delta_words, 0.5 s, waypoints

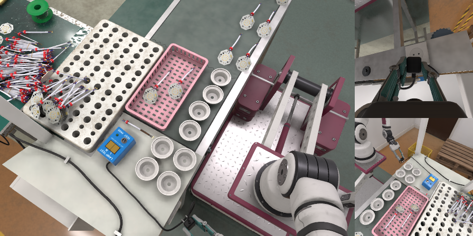R 46 945 9, -59 57 57, -75 -11 -66, 35. Camera 1660, 0 92 39, 100 0 0

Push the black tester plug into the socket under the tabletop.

R right 14 down 55 away 2 tipaway 16 ccw 17 tipleft 8 close 35
